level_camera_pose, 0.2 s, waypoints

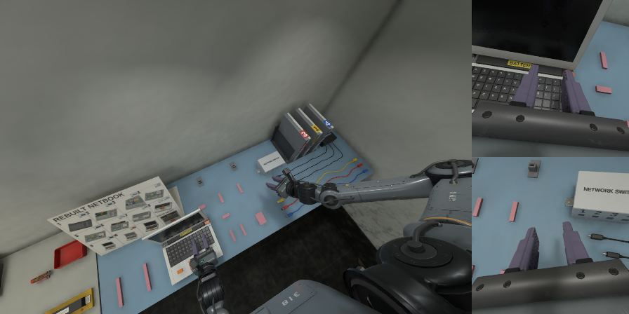R 182 764 255, -48 74 47, 71 1 71, 38. L -163 794 -5, -40 50 77, 89 0 46, 36. Base. Camera 901, 0 89 46, 100 0 0
R545691314452574547571501571038 L459698249460550577589500546036 B500500500

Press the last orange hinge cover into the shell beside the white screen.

L444694225460551576589500546036
